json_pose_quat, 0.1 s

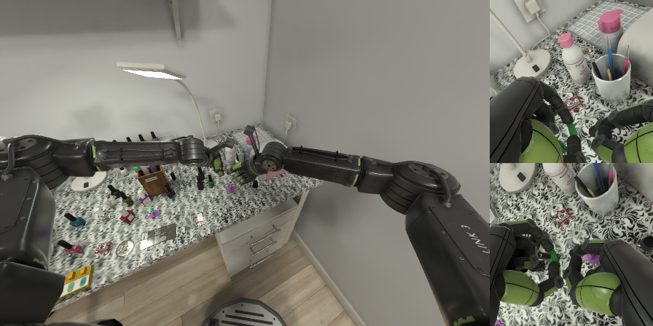R 496 126 889, -25 83 -49, 77 -14 -62, 0, tips 33 78 95, 29 110 122, 5 40 64, -10 37 59, -22 37 55. L 549 150 874, 8 -27 -96, -96 -29 0, 7, tips 17 -31 107, 18 -61 108, 6 -45 64, -10 -42 57, -22 -41 52. Base. Head 7 42. Camera 109 5 1330, 73 9 -68, 12 -99 0
{"right": {"position": [0.496, 0.126, 0.889], "rotation": [0.489, -0.745, -0.438, -0.120], "gripper": 0.000, "thumb": [0.033, 0.078, 0.095], "index": [0.029, 0.110, 0.122], "middle": [0.005, 0.040, 0.064], "ring": [-0.010, 0.037, 0.059], "little": [-0.022, 0.037, 0.055]}, "left": {"position": [0.549, 0.150, 0.874], "rotation": [0.088, 0.794, -0.590, 0.114], "gripper": 0.007, "thumb": [0.017, -0.031, 0.107], "index": [0.018, -0.061, 0.108], "middle": [0.006, -0.045, 0.064], "ring": [-0.010, -0.042, 0.057], "little": [-0.022, -0.041, 0.052]}, "base": [0.000, 0.000, 0.000], "head": [0.120, 0.739]}

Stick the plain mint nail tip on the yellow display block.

{"right": {"position": [0.494, 0.130, 0.889], "rotation": [0.488, -0.745, -0.439, -0.120], "index": [0.029, 0.111, 0.122]}, "left": {"position": [0.548, 0.153, 0.875], "rotation": [0.091, 0.794, -0.590, 0.116], "gripper": 0.000, "thumb": [0.017, -0.033, 0.105], "index": [0.019, -0.056, 0.106], "ring": [-0.011, -0.042, 0.057], "little": [-0.021, -0.041, 0.052]}, "base": [-0.012, 0.019, 0.074], "head": [0.118, 0.738]}
